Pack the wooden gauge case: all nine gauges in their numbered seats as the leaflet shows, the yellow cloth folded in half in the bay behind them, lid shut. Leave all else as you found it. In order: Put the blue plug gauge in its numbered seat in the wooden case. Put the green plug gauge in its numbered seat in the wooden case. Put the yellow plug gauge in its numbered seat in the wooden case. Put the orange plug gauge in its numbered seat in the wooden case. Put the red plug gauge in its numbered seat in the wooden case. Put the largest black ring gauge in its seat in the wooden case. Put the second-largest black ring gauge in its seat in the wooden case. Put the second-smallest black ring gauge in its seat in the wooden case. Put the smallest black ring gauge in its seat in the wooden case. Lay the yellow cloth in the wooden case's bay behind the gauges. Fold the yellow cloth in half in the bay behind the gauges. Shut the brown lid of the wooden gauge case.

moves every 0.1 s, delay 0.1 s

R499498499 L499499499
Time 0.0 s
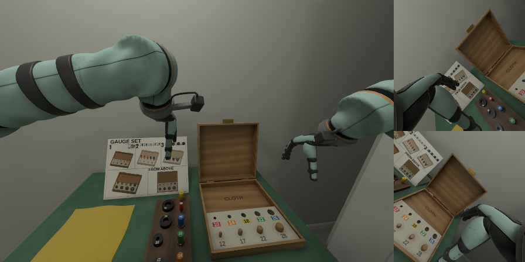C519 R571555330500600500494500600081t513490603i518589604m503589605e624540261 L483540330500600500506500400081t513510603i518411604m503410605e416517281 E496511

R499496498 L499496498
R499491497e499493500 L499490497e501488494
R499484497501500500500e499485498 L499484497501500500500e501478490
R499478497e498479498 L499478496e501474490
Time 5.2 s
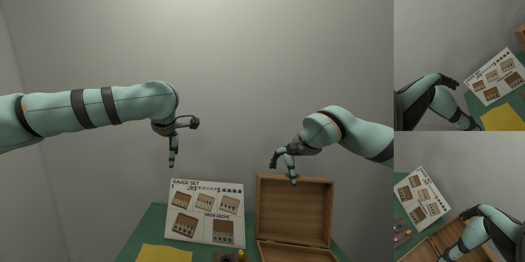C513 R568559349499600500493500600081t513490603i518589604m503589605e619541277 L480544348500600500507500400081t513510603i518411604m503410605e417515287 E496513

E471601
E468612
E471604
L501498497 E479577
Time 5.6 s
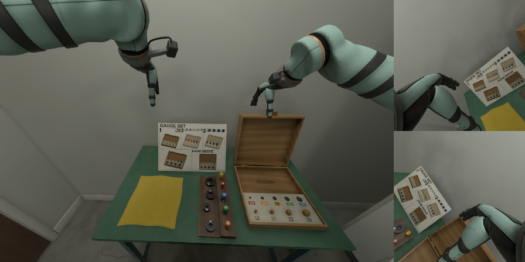C538 R553549357500600500481500598081t513490603i518589604m503589605e613531291 L466535345500600500519500402081t513510603i518411604m503410605e412505276 E489537

hold
hold
hold
hold
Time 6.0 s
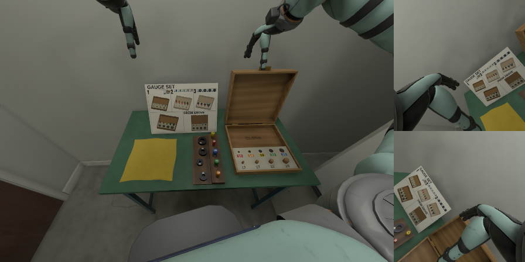C549 R546545362500600500476500597081t513490603i518589604m503589605e609527299 L460531345500600500524500403081t513510603i518411604m503410605e409501274 E486549

hold
hold
hold
hold
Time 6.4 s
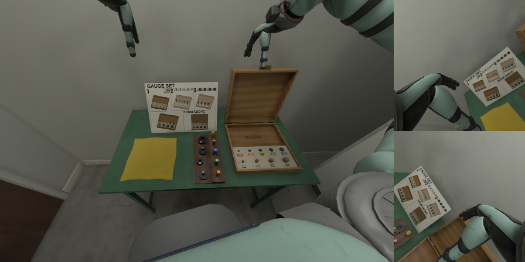C550 R546545362500600500476500597081t513490603i518589604m503589605e609527299 L460531345500600500524500403081t513510603i518411604m503410605e409501274 E486549

R496500498499500502500
R489504496497499506500
R482507494495499510500
R476509491493499514500e499507504
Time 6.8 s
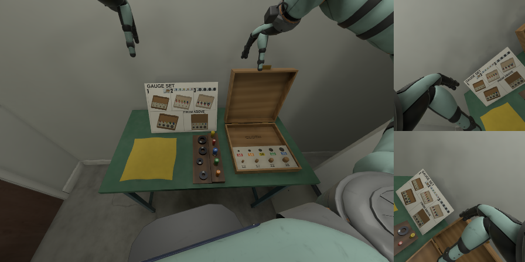C550 R543547361493600497475502597081t513490603i518589604m503589605e609528299 L460531345500600500524500403081t513510603i518411604m503410605e409501274 E486549

R471511488489500519500e500507503
R465510484485501524500e500510504
R460508481481502528500e500516506
R458505479477504533500e501519505
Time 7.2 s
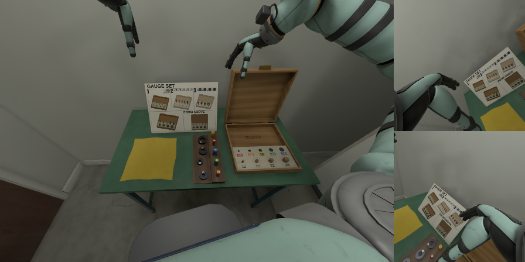C550 R528552355463590478473512596081t513490603i518589604m503589605e609531301 L460531345500600500524500403081t513510603i518411604m503410605e409501274 E486549

R458498478471507537500e502522504
R461490480464511540500e501523504
R466482486458514542500e501524503
R475477494452516543500e502527502
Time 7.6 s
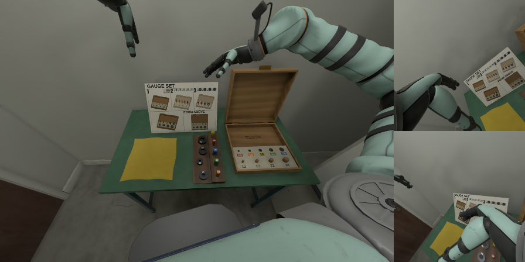C550 R509548346420539455471541586081t513490603i518589604m503590605e609540303 L460531345500600500524500403081t513510603i518411604m503410605e409500274 E486549

R486475506445518544500e504532499
R499477520439520544500e504531497
R513488533434521544500e506533493
R525503543430522543500e505534491
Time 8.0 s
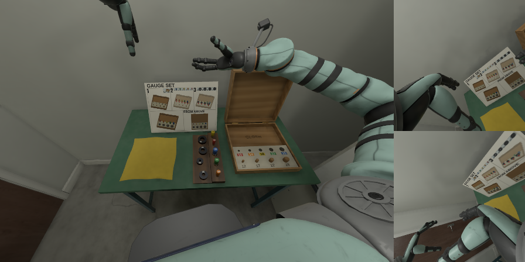C550 R506535353414450487450575543081t513490603i518589604m503590605e611552302 L460530345500600500524500403081t513510603i518411604m503410605e409501274 E486549

R535524548427523542500
R541544545426524541500
R545565537426524540500
R545581523428525538500
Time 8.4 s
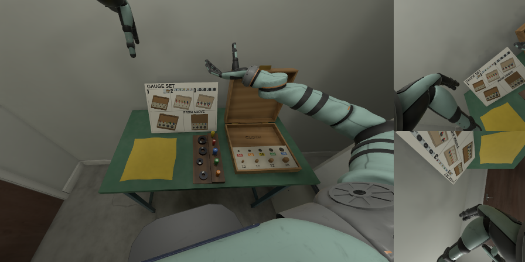C550 R524550376465448578412547492081t513490603i518589604m503590605e614566297 L460531345500600500524500403081t513510603i518411604m503410605e409501274 E486549

R544587506431526536500e506529479
R546581490436527535500e507528474
R546571478441528533500e508524471
R542561468446527531500e508520469
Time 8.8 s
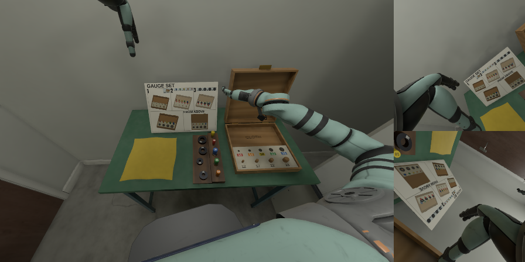C550 R546589378507538592401489512081t513490603i518589604m503590605e617578287 L460531345500600500524500403081t513510603i518411604m503410605e409501274 E486549

R537553460451526527500e507517469
R536543456458524520500e508512468
R535533455464521514500e509507468
R531524457470517510500e508503471
